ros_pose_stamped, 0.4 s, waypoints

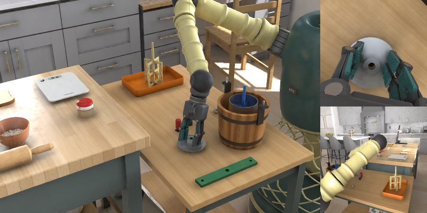R 746 19 39, 29 12 -95, 39 -92 0, 50. Camera 1530 1201 1010, -42 -76 -50, -87 50 -2
pose: {position: {x: 0.7456, y: 0.0192, z: 0.0390}, orientation: {x: -0.968, y: -0.194, z: -0.157, w: 0.030}}
gripper: {position: 0.0498}

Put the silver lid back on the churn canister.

pose: {position: {x: 0.7451, y: 0.0194, z: 0.0390}, orientation: {x: -0.968, y: -0.194, z: -0.157, w: 0.030}}
gripper: {position: 0.0218}
